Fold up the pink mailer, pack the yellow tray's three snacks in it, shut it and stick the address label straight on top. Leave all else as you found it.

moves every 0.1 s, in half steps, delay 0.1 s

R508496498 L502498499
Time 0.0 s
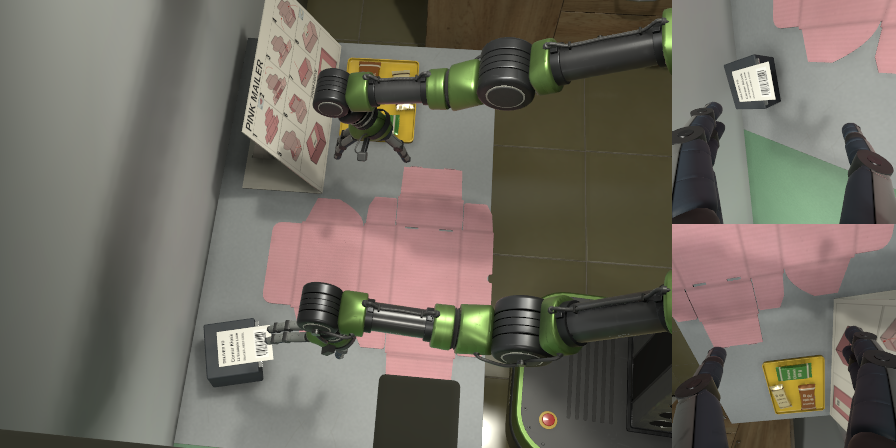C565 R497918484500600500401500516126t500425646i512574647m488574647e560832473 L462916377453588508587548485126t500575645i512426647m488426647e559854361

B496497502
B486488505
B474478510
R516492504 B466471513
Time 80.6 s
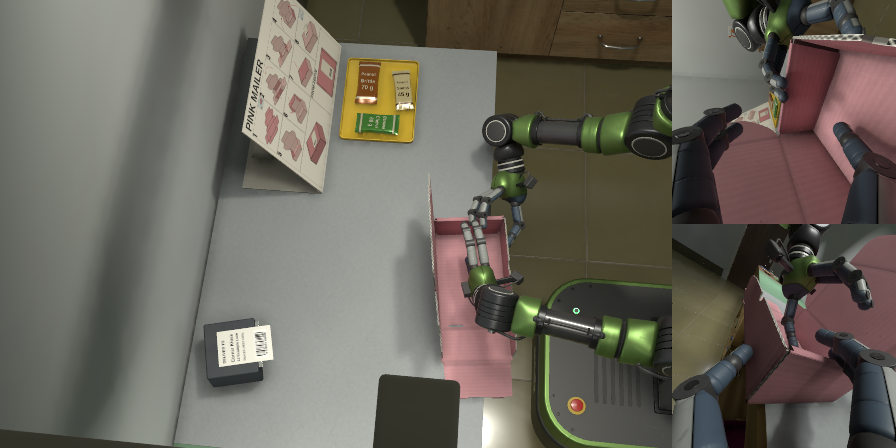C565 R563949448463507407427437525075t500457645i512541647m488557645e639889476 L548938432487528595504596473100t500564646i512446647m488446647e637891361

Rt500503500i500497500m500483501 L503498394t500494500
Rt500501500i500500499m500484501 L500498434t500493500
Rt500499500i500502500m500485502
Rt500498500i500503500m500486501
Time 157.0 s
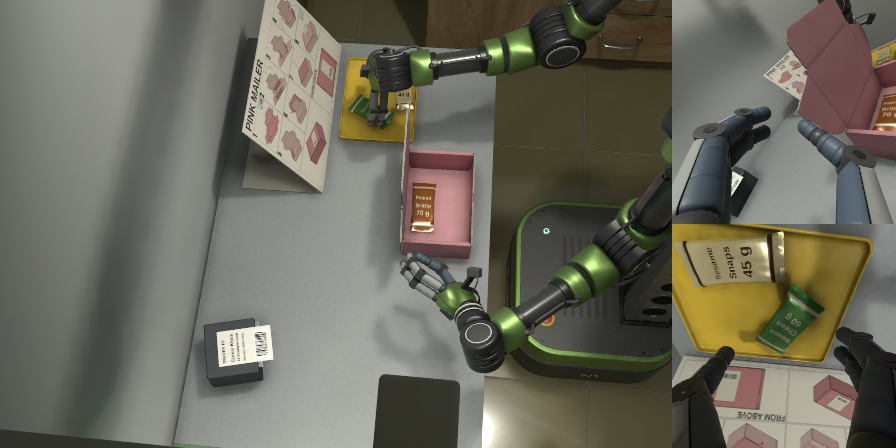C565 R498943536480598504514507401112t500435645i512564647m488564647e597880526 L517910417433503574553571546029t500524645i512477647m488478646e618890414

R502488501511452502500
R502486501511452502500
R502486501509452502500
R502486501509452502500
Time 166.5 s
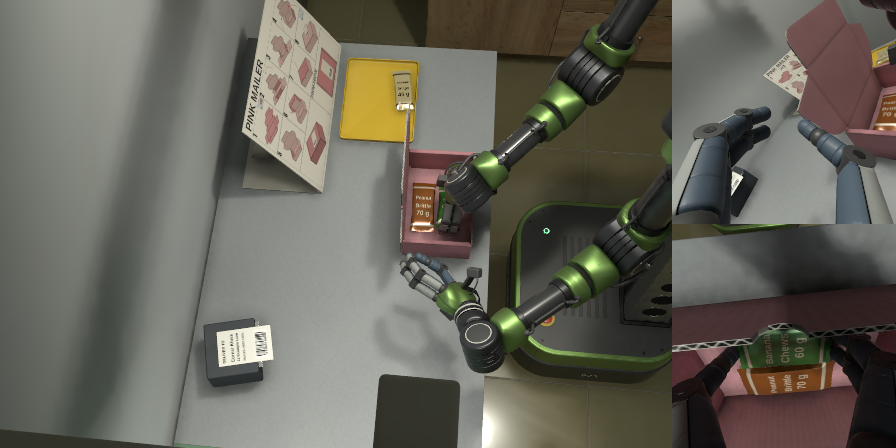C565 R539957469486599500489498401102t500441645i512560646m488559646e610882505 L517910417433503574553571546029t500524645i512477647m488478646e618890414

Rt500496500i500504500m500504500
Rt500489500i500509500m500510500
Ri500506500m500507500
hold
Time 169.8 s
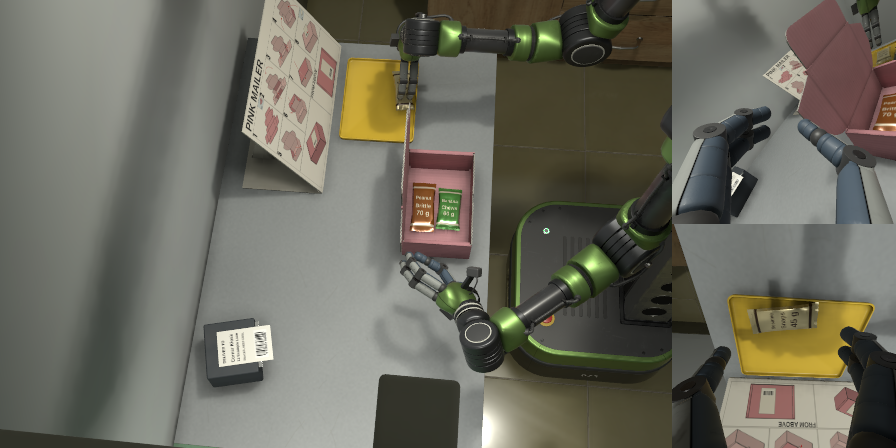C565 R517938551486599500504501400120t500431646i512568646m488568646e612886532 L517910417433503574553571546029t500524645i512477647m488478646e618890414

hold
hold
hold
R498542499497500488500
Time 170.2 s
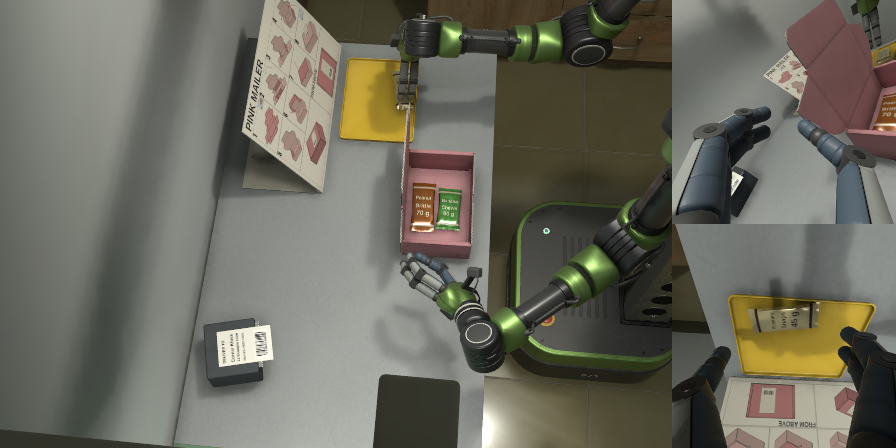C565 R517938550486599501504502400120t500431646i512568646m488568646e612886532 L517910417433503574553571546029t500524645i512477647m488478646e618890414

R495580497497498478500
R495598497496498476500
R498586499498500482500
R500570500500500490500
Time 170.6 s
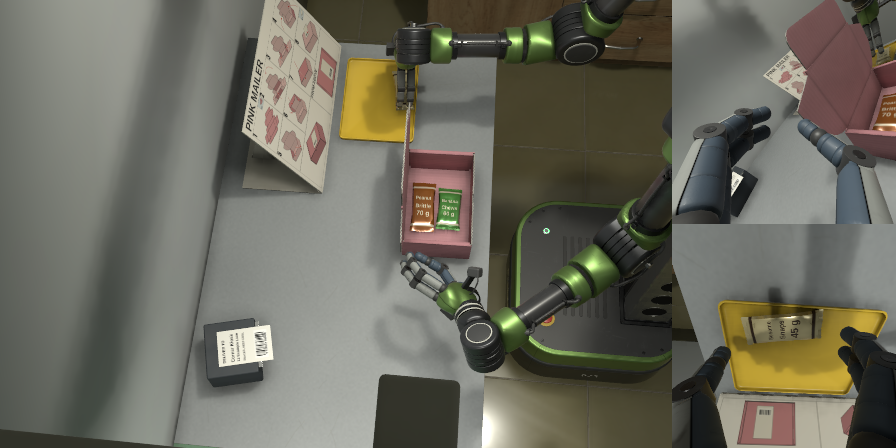C565 R516949550496600500505500400120t500431646i512568646m488568646e604883532 L517910417433503574553571546029t500524645i512477647m488478646e618890414

R502558501499500494500
R504538501
hold
R504510499500500500500
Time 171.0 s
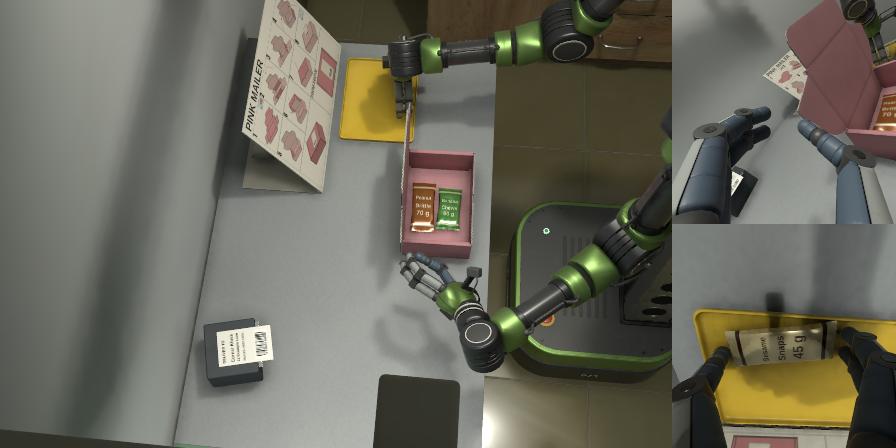C565 R516957550500600499505499400121t500430646i512568646m488569646e601882532 L517910417433503574553571546029t500524645i512477647m488478646e618890414

Ri500499501
Rt500501500
Rm500499501
Rt500509500i500490500m500491500
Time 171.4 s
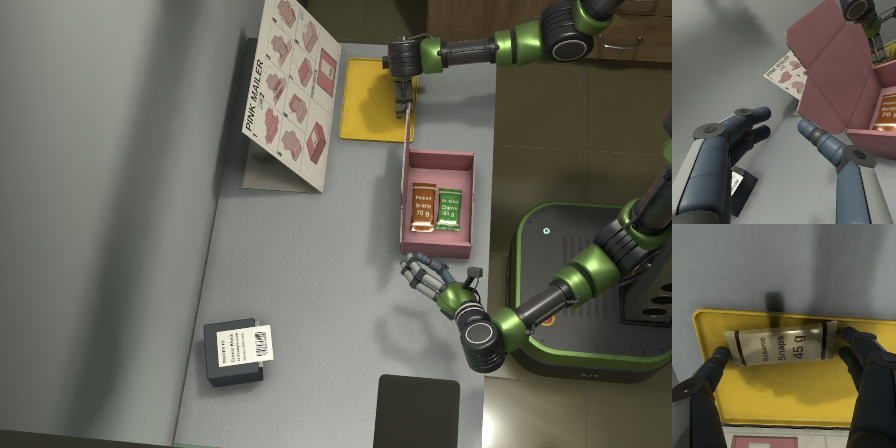C565 R516957550500600499505499400121t500430645i512569646m488569646e601882532 L517910417433503574553571546029t500524645i512477647m488478646e618890414

R504512501t500513500i500487500m500487500
Rt500514500
R504512501t500515501i500485501m500486501
Rt500506502i500494502m500495502
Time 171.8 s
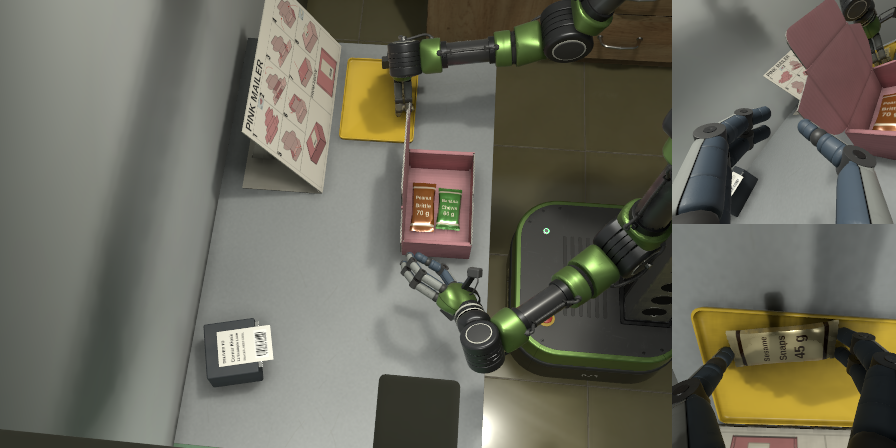C565 R516957550500600499505499400109t500436644i512563645m488563645e601882532 L517910417433502574553571546029t500524645i512477647m488478646e618890414

Rt500511503i500490503m500490503
Rt500517503i500485503m500486503
Rt500519503i500484503m500484503
Rm500484502
hold
Ri500483502
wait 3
R506508501 L500494502
R506494501e500482500 L500480502e500482500
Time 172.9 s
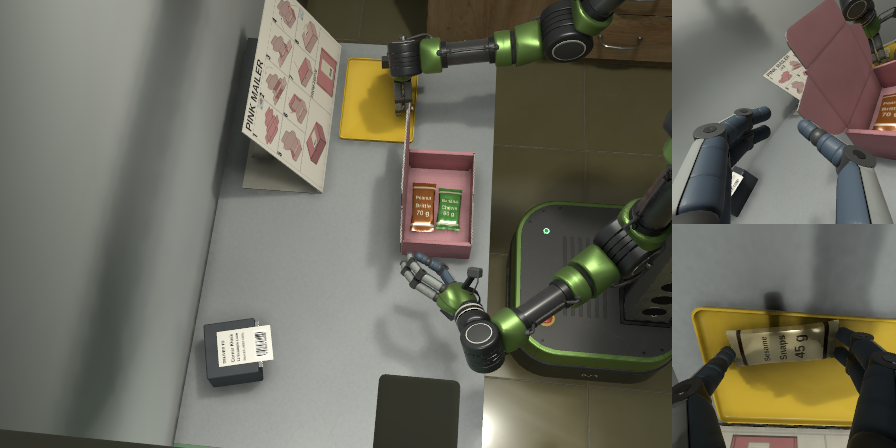C565 R516957550500600499505499400108t500437645i512563646m488563646e601882532 L517910417433502574553571546029t500524645i512477647m488478646e617890414

R506476501e500464500 L500462502e500464500
R504456501e498448500 L502446501e500448500
R504446501e498442500 L504444501e500444500
R504452501e498452500 L506456501e498454500
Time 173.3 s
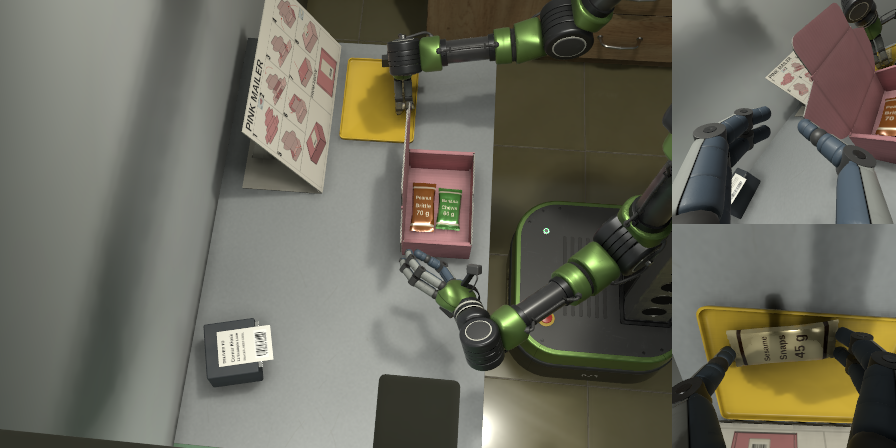C565 R516953550500600499505499400108t500437645i512562646m488562646e601875532 L516904417433503574553571546029t500524645i512477647m488478646e618884414

L504474501
hold
hold
hold
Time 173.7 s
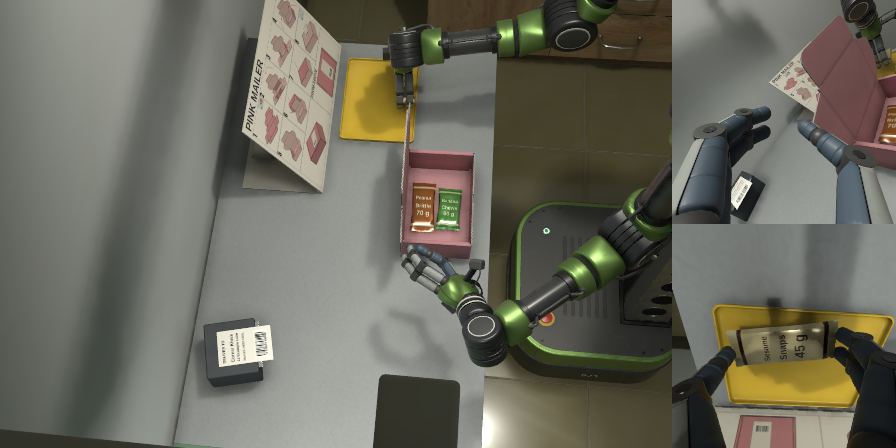C565 R516949550500600499505499400108t500437645i512562646m488562646e601872532 L517900417433503574553571546029t500524645i512477647m488478646e618880414

hold
hold
R504456489500500508500
R507414476500500518500
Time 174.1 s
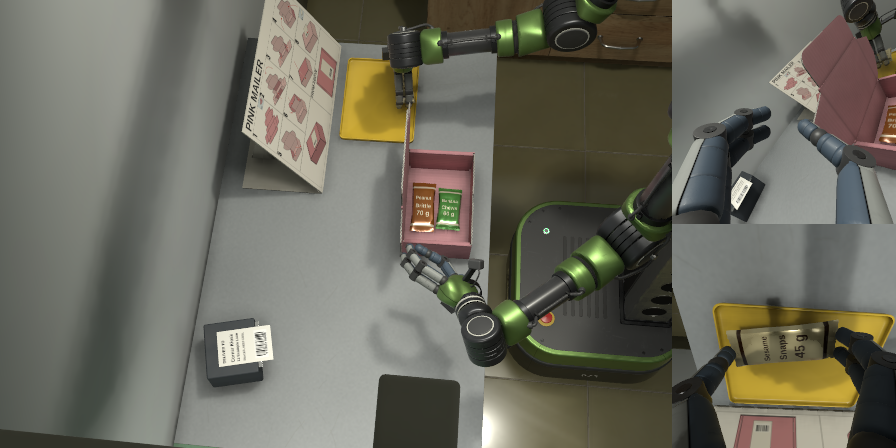C565 R516949550500600499505499400108t500437645i512562646m488562646e602872532 L517900417433503574553571546029t500524645i512477647m488478646e618880414

R523388458498504525500
R546394444494508526500
R575424433487512524500
R595454424480516519500
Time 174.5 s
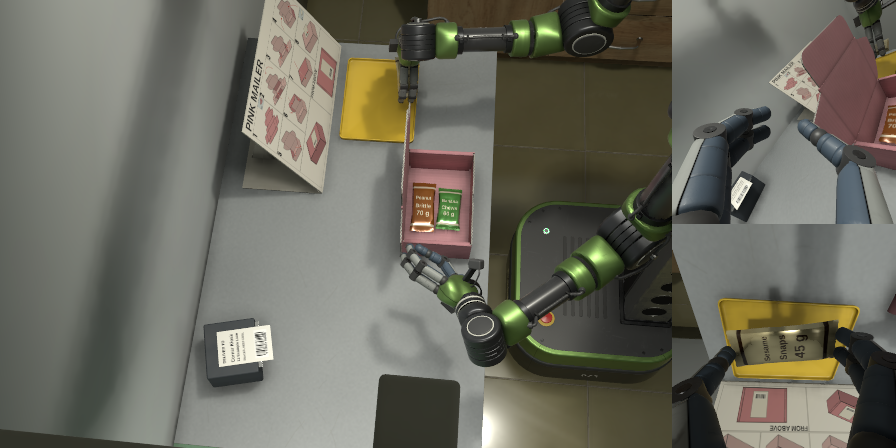C565 R518935545489599499503499400108t500437645i512562646m488562646e612876531 L517900417433503574553571546029t500524645i512477647m488478646e618880414

R603480414475518516500
R599492405474518512500
R576500389476516510500
R549504377479512507500
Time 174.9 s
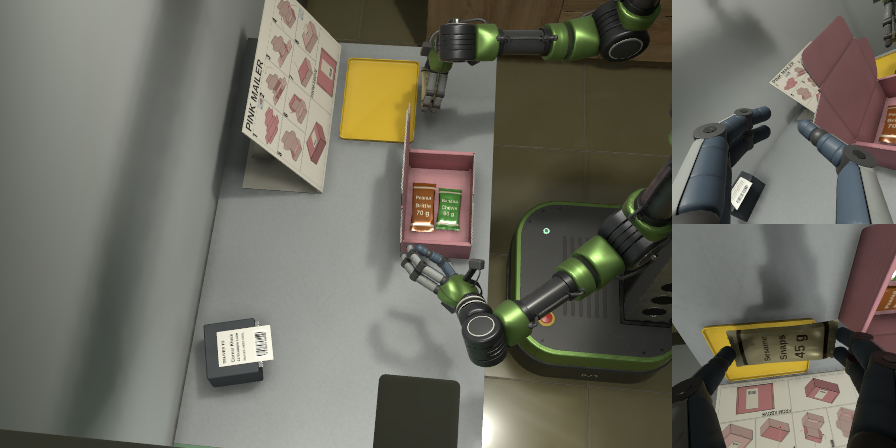C565 R533929531478597489495488401108t500437645i512562646m488562646e630880530 L517900417433503574553571546029t500524645i512477647m488478646e618880414

R520506366485506506500
R496506361488502503500
R483506360490500502500
R477504361490500500500
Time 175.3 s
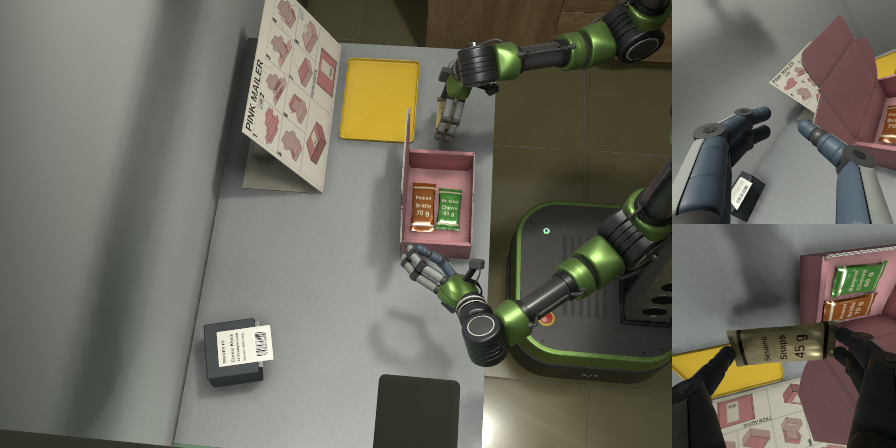C565 R538930508473595481490478403108t500437645i512562646m488562646e631880528 L517900417433503574553571546029t500524645i512477647m488478646e618880414

R477506361
R477504361492500502500
R479504361492500502500
R479504369490500502500
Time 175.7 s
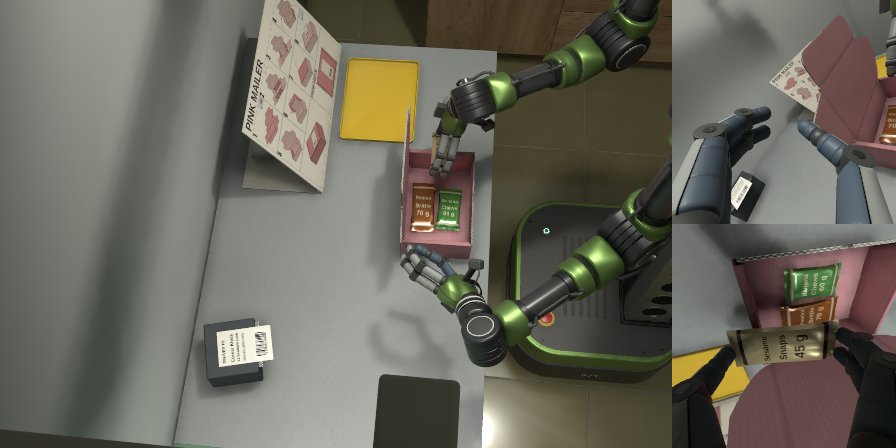C565 R533931485473594478490474404108t500437645i512562646m488562646e622878521 L517900417433503574553571546029t500524645i512477647m488478646e618880414

R486502407
R494500448
hold
hold
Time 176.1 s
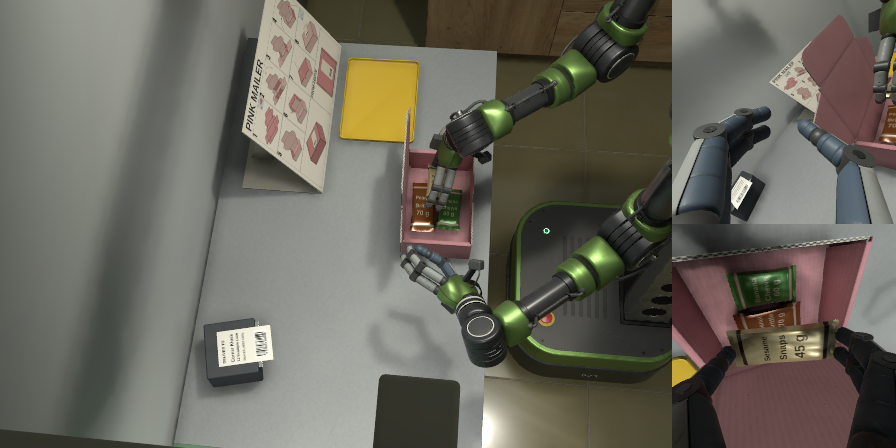C565 R531931470472593475490471405108t500437645i512562646m488562646e617876515 L517900416433503574553571546029t500524645i512477647m488478646e618880414

hold
hold
R500534500509498494500
R500566500518498488500
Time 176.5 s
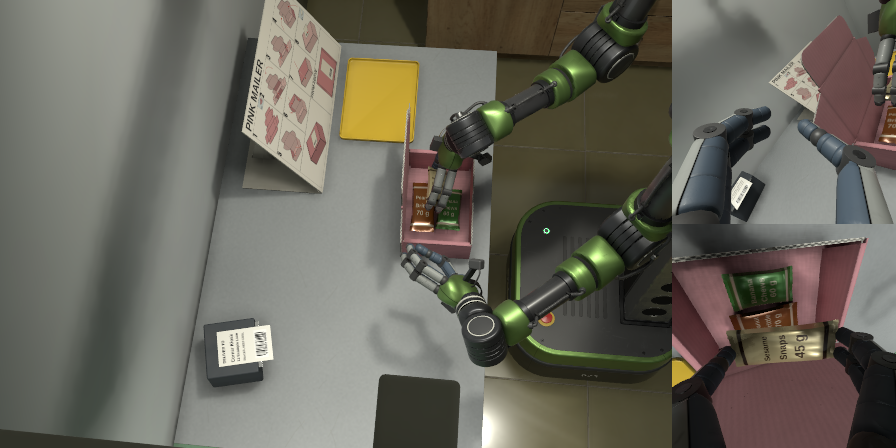C565 R531931470472593474490471405108t500437645i512562646m488562646e617876515 L517900417433503574553571546029t500524645i512477647m488478646e618880414

R500590498527498483500
R499592496529498485500
R499584496532498486500
R501570496530498489500
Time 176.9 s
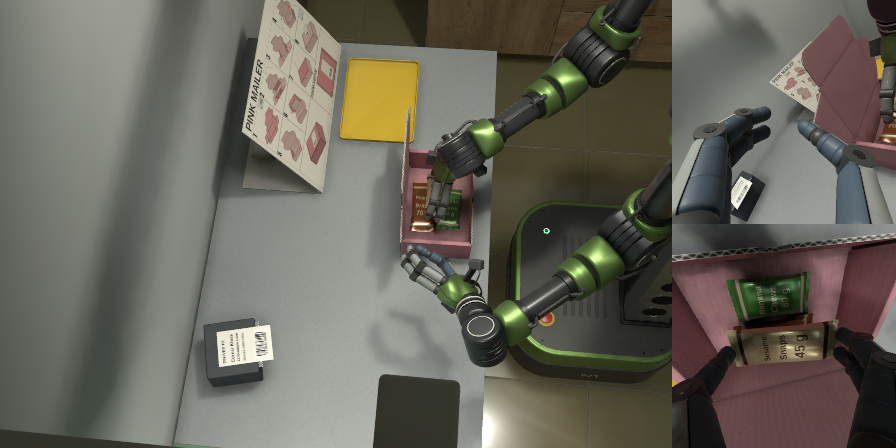C565 R531944470479597485490483402108t500437645i512562646m488562646e611873510 L517900417432503574553571546029t500524645i512477647m488478646e618880414

R502546500523500493500
hold
hold
hold
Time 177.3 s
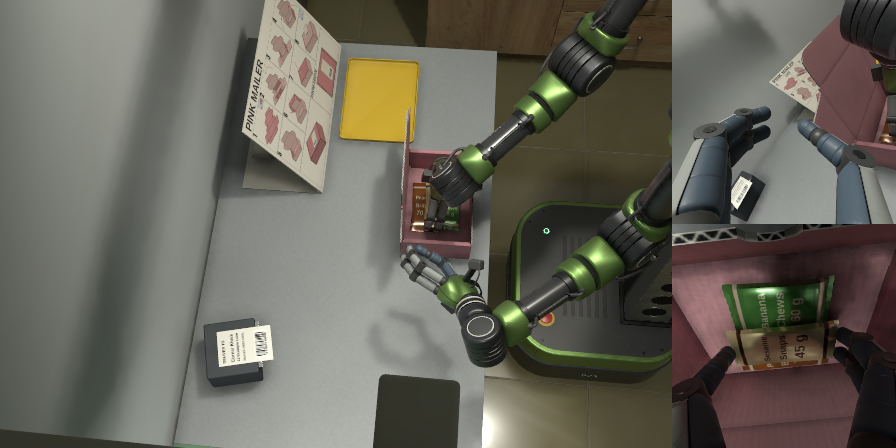C565 R530953469485599499490498401108t500437645i512562646m488562646e602867501 L517900417433503574553571546029t500524645i512477647m488478646e618880414

hold
hold
hold
hold
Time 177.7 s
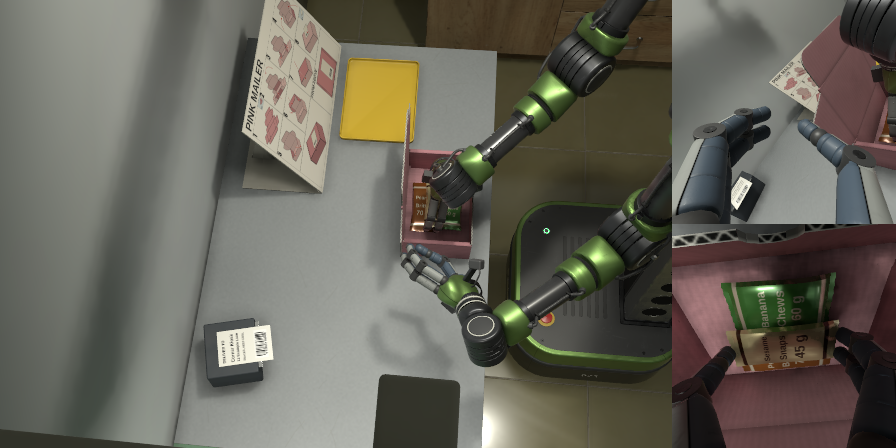C565 R531953470485599499489498401108t500437645i512562646m488562646e602867501 L517900417433503574553571546029t500524645i512477647m488478646e618880414

hold
R504494501t500509501i500492501m500492501 L492502543500514500500t500508500i500491500m500491500
R508486500497500503500t500501500i500500501m500500501 L479508583500526498500t500512500i500488500m500488500
R520472499489502505500t500498500i500502500m500502500 L470512618501538498500t500510500m500489500
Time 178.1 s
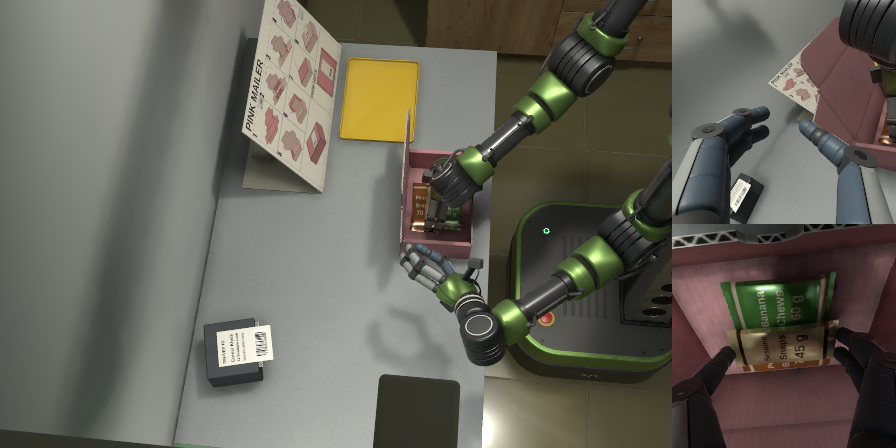C565 R531953469484599499489498401109t500436645i512563646m488563646e603867502 L516901422437503577556571543041t500530645i512471647m488472646e616880414

R536458498479504507500t500498500i500503500m500503500 L468514627501540498500
R555460497479506507500t500496500i500503500m500503500 L478510616501534498500
R569470496484504504500t500494500i500505500m500505500 L491504601500526498500
R575484495 L500500586500518500500
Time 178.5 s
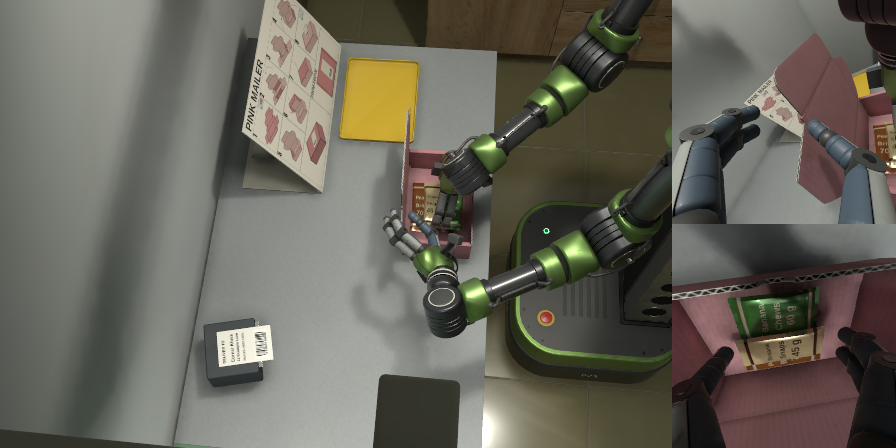C565 R538947469481598490487487402118t500432645i512567646m488567646e613874509 L511903441453503588564570532052t500535645i512466647m488466646e608878414

R572492493t500498501 L505498573499514502500
R552496496i500500501m500500501 L506500550497508515500
R530498497 L506502527496502528500
R513498501500500500500 L506502509495498540500
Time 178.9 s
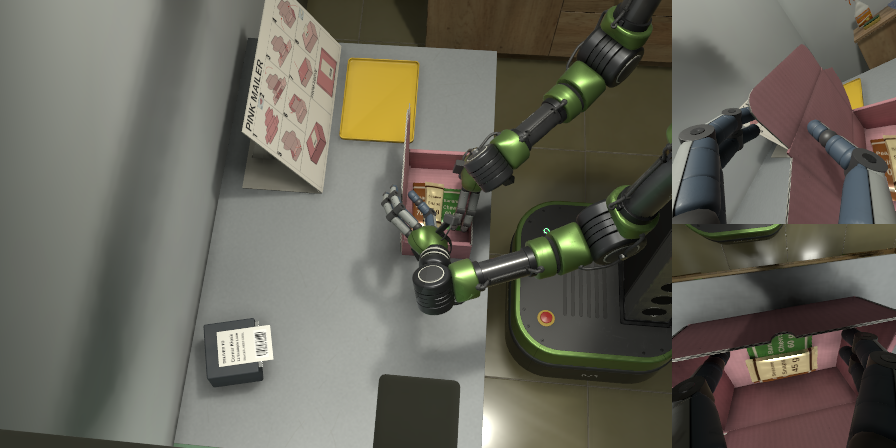C565 R547946468481597489487486402123t500430645i512570646m488570646e619876512 L512903450458502591563572528052t500535645i512466647m488466646e607878416

Ri500499500m500499500 L509502502494496545500
L514502497495496547500
L518504498497500546500
L522504497497502548500
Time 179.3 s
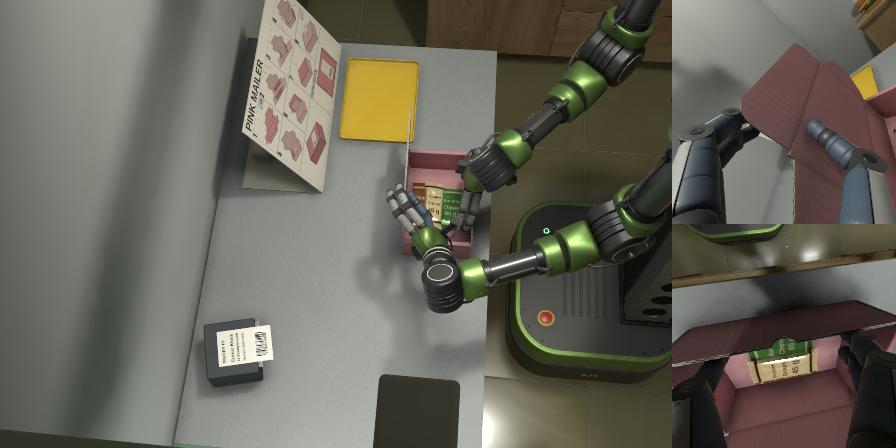C565 R547946468481597489487486402121t500430645i512568647m488568647e620877513 L514903450458493590541587526052t500535645i512465647m488466646e613880417

L520506497497504548500
L519506495495504547500
L517508494493506547500
L515508494490508545500i500503500
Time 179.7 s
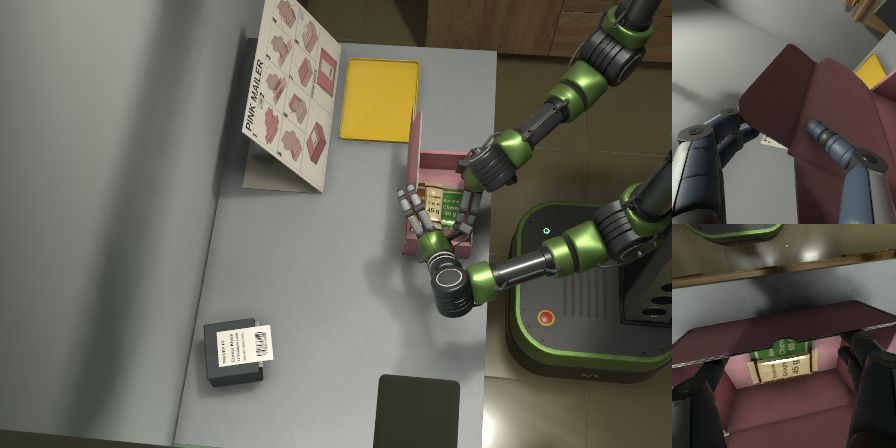C565 R547946468481597489487486402121t500430645i512568647m488568647e620877513 L517904449464484592518596523053t500535645i512463647m488466646e615880418

L513510495490510545500
L511510493486508544500t500501500
L508512492482508545500i500505499
L508512490478506544500i500506499
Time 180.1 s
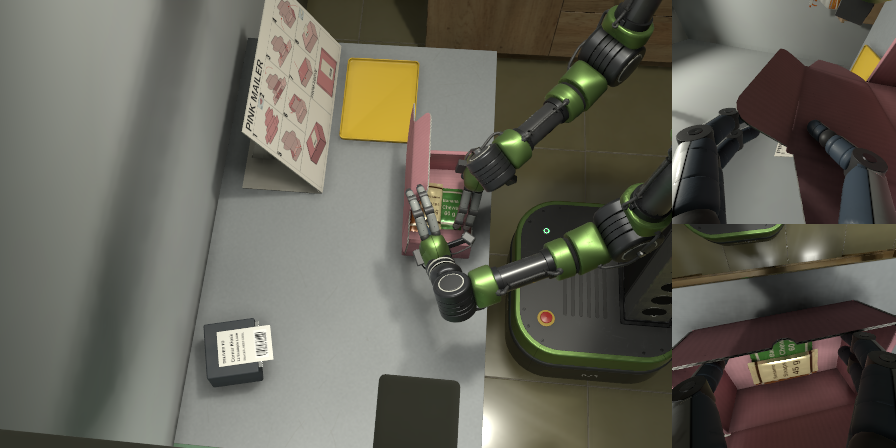C565 R547946468481597489487486402121t500430645i512568647m488568647e620877513 L519905448472482594499598518054t500535645i512462647m488466646e615880418

L508514490475506543500i500507499
Rt500501500 L505514488470502540500i500509499
L505516488468500536500
L505514486465498533500t500502501i500511499
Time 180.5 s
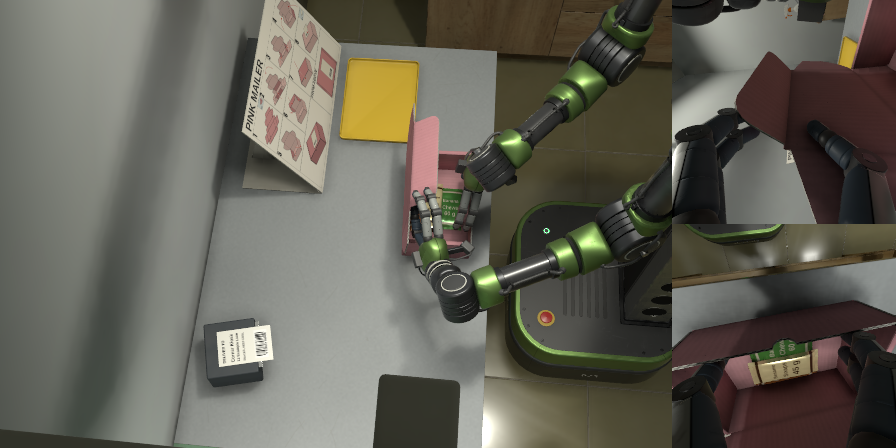C565 R547946468481598489487486402120t500431646i512568647m488568647e620877513 L520908447479492597475597502054t500534645i512461647m488466646e617880418

L507514488466496531500i500512498
L504512491475496523500t500503501i500513498
Rt500499500 Li500514498
L501504498t500503500i500514498
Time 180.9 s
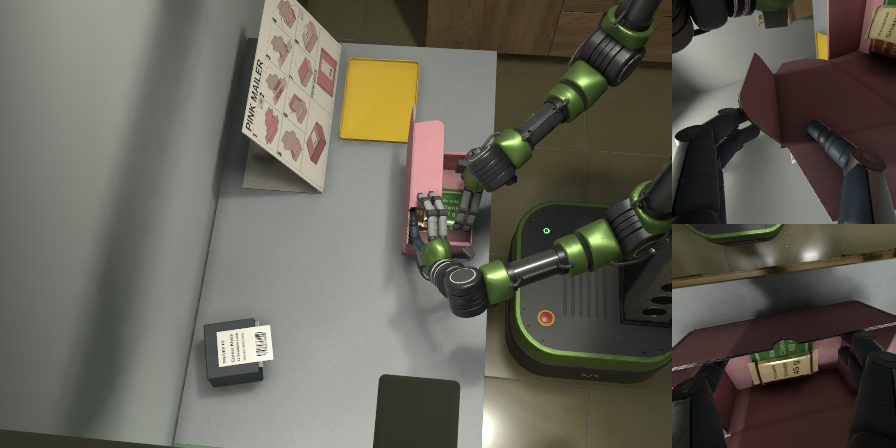C565 R547946468481597489487486402120t500431646i512569646m488568647e620877513 L521910445478504597462592488054t500535646i512462647m488466646e621881419

Li500514498
hold
Li500513497
Li500513497
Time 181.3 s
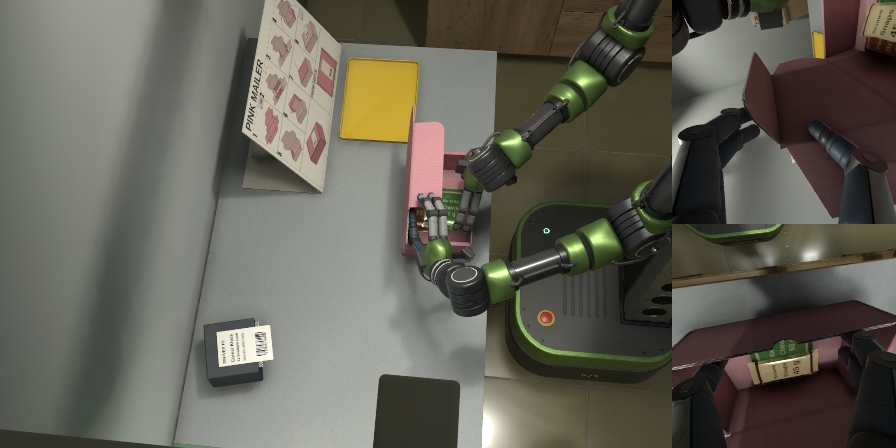C565 R547946468481598489487486402121t500430645i512569646m488568647e620877513 L521910445477504597462591487054t500537646i512465647m488466646e622881419

Li500513497
hold
Rt500502500i500498501m500498500 Lt500502499i500510498m500498500
R497484503500494508500t500510500i500489500m500490500 L501502496489498498500t500510499i500502499m500491500
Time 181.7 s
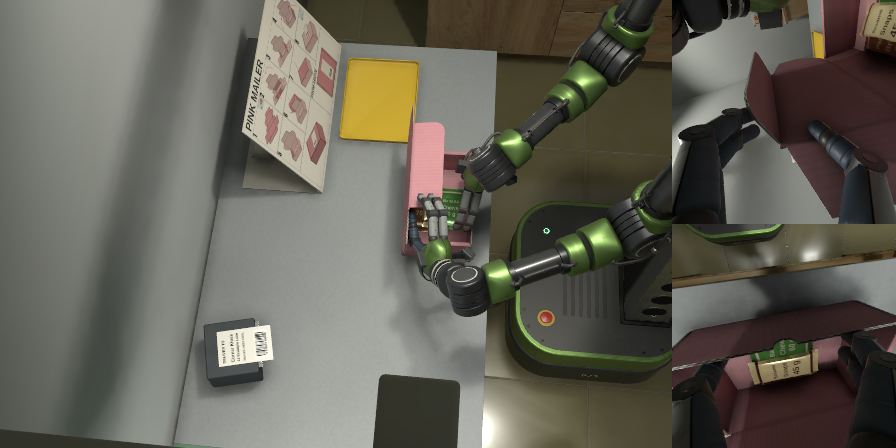C565 R547946468481597489487486402121t500431646i512569646m488568647e620877513 L521910445477504597462591487054t500537646i512466646m488466646e622881419

R489464507498490519500t500512500i500488500m500488500 L502504491474496496500t500511499i500500499
R487444515498484527500t500511500i500489500m500489500 L504506489461492493500t500511499i500499499
R488436526497482531500t500511500i500489500m500489500 L505506488455490490500t500508500i500499500
R495436548499482531500t500511500i500488500m500488500 L505506488450490489500
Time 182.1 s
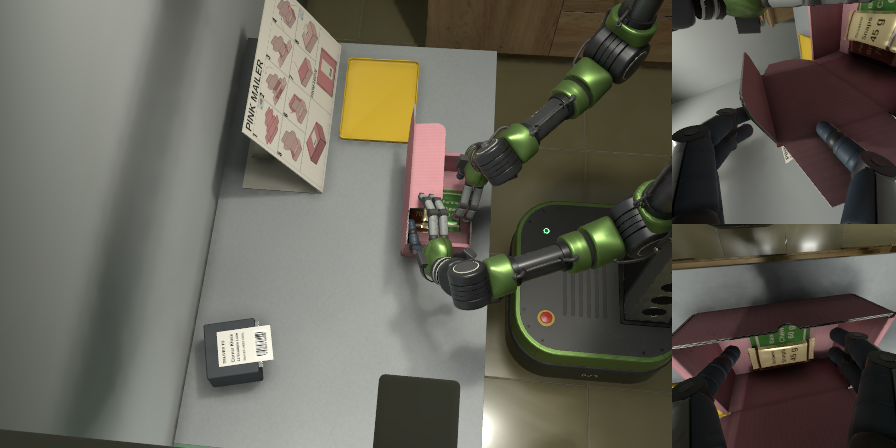C565 R545939469470595486496484401093t500444646i512555647m488554647e625879517 L521911443475521594465589471073t500548645i512458646m488457646e624881420

R505442571499484529500t500511500i500488500m500489500 L505506488450490489500t500499500i500503500
R513446589498486525500t500504500i500497500m500497500 L504502491450488496500t500496500i500505500
R515448597497488523500i500499500m500499500 L504496493451486503500t500495500
R518448601499488523500t500502500i500498500m500498500 L505490495451486512500i500508501
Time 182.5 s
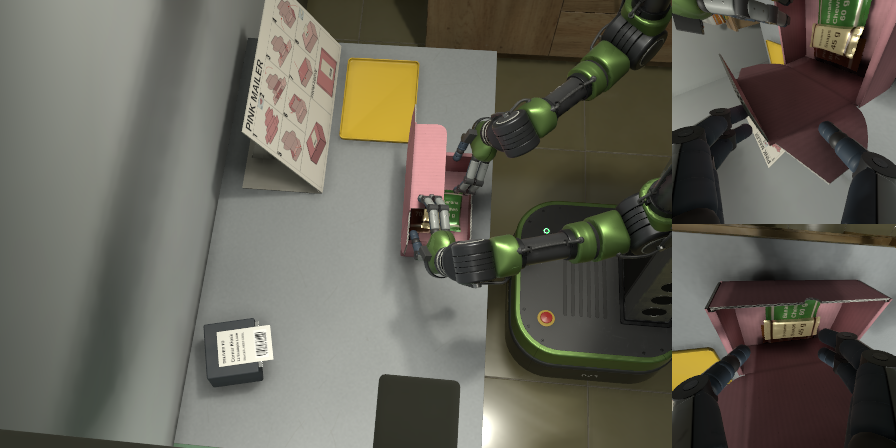C565 R546930481458589482507483402076t500453646i512546647m488546647e637881528 L521912441471546584471579446073t500546645i512454646m488457646e627881421

R518448601500488525500t500508500i500493500m500493500 L505486495452486515500t500498501
R515448599500488525500t500503500i500497500m500497500 L505486495453486517500i500509501
R510446594500488525500t500505500i500496500m500495500 L503486495453486517500
R487442573500486525500t500498500i500501500m500501500 L503488495453486517500
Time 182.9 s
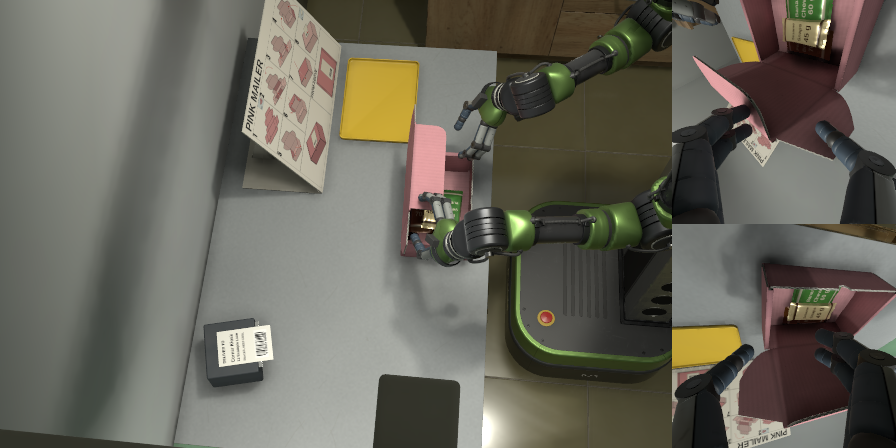C565 R548921497449583478516484403067t500458646i512542647m488542647e652880538 L522910439461563567469560426071t500544646i512456647m488457646e633881422

R458438547500486525500 L503488493453488519500i500509500
R432434524498486525500 L501488496458496524500
R418432511498488525500 L497486497464506529500
R417434507500486525500 L493486497469516532500
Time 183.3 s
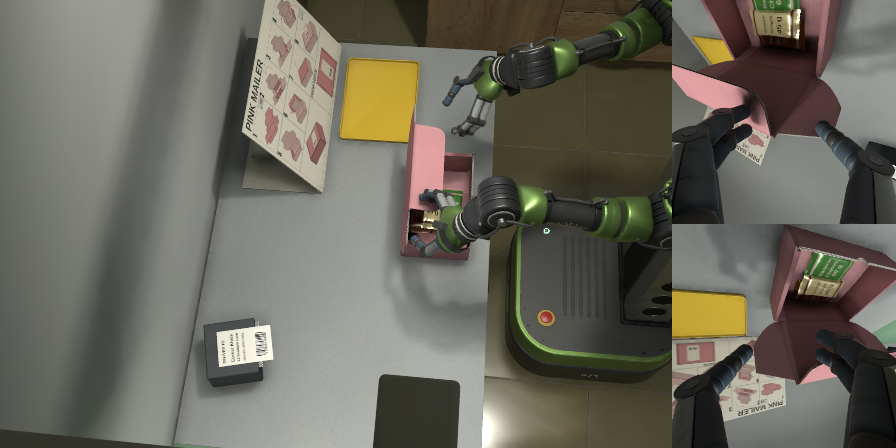C565 R539911504440575473526486404069t500456646i512542647m488542647e654880537 L521908439451571550465537414070t500544646i512456647m488457646e639881421

R421440504500484525500 L492488500470520536500i500509500
R436458501501478520500 L492490502473524535500
R458480496500472516500 L493492504479530532500i500509499
R475500490503466512500 L493494504485536524500
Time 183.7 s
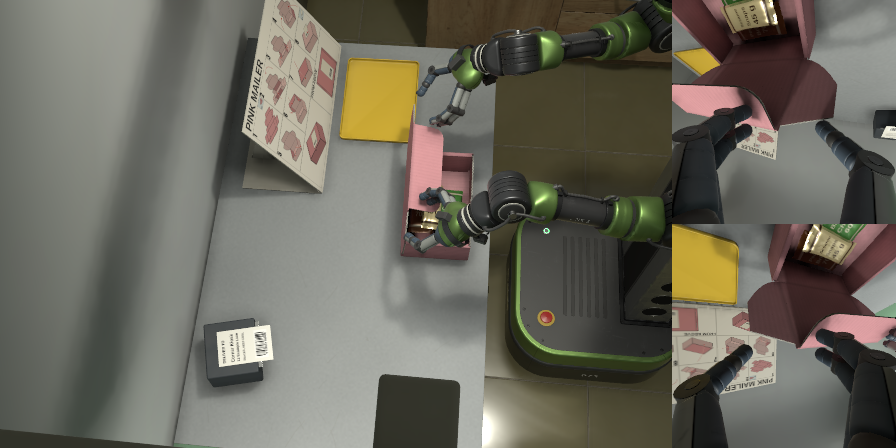C565 R528903504435568465538489408069t500456646i512543647m488542647e650881535 L520906439444569547449516416069t500544646i512458647m488457646e645880421

R482510486502464510500 L491498504492542518500
R486514485504462507500 L489500507495546515500
R486516485502462508500 L487502505497548513500i500505500
R489524488497468497500 L489514505502540500500i500504500
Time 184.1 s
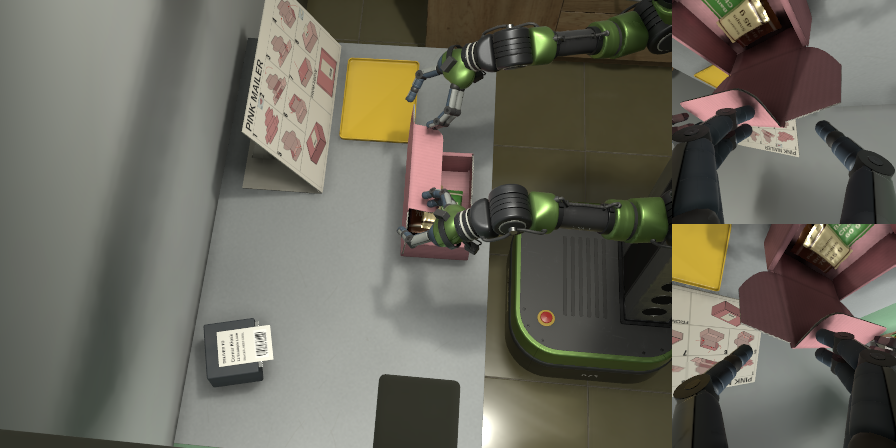C565 R525905501441566454556493418069t500456646i512543647m488542647e650881534 L518906440451566557429508430068t500544646i512460646m488457646e643880422

R492534494488476484500 L492528502506528484500i500503500
R499538496485492473500 L500538502508512471500i500502500
R505538495486506468500 L507538503505496468500
R512530491493520471500 L514532505501480471500i500501501
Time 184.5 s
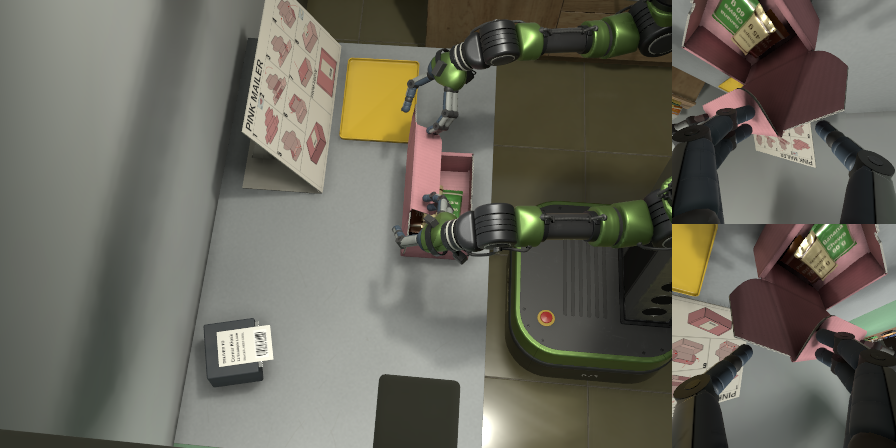C565 R524910500451568445563483424070t500456646i512543647m488542647e647881533 L518910441464568564423517439068t500544646i512461646m488457646e637881423

R518522490498532476500 L520524508496468476500i500500501
R524514488501540479500 L525516509493460481500i500499501
R526510488504544481500 L527512510491456481500
R527510485502546481500 L529510512493454481500i500499500
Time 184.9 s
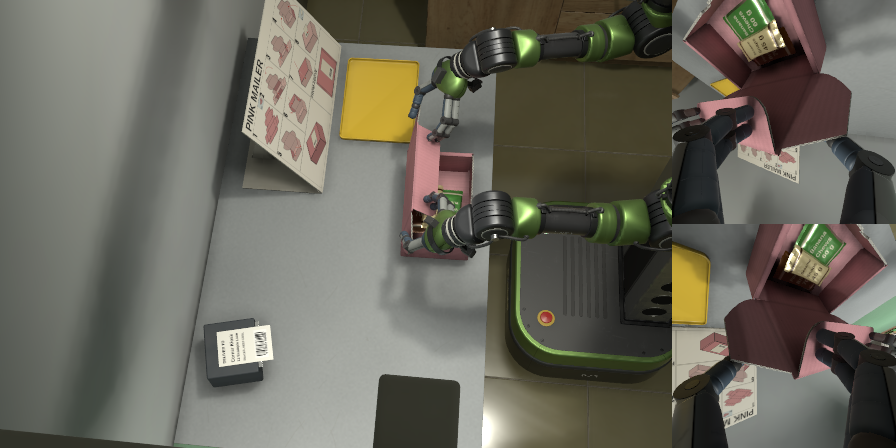C565 R527914498452574453543473414070t500455646i512543647m488543647e644881532 L521914441463574556439526425069t500544646i512459647m488457646e638881422

R527508483502546481500 L530508513496454482500
R529508475497546486500 L533508519501454487500i500498500
R530508464492544494500t500501499 L539506528507456494500
R534506453487534505500 L544506537515464503500m500501501
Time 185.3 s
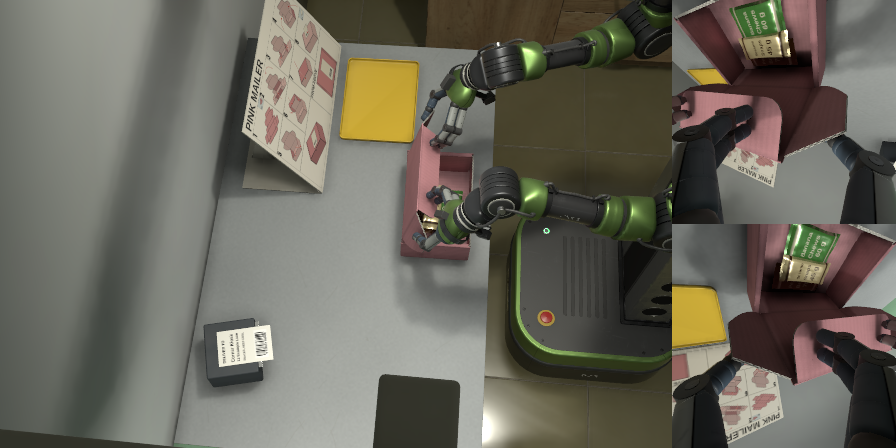C565 R531915495448577465518470406072t500454646i512543647m488544646e642881532 L526915444456577546462530413071t500546646i512458647m488456646e641880420

R535502447483522514500 L546502545521476509500t500500499
R527500457485512516500t500503500 L538500538519488512500t500496499i500503499m500503500
R516498472t500505500m500499500 Lt500491500i500506500m500506500
Lt500486499i500508499m500509499
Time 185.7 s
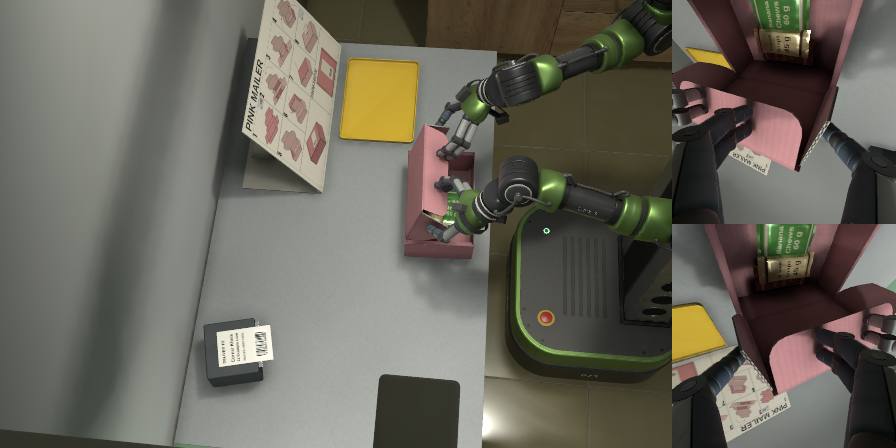C565 R536915488439571465511463408073t500453645i512543647m488543647e646881534 L532915449447570547469536412071t500546645i512459647m488458646e649879416

R501500496t500506500 Lt500489500m500506500
Lt500493500i500505500
Lt500495500i500504500m500504500
Rt500504501 Lt500496500i500503500m500503500
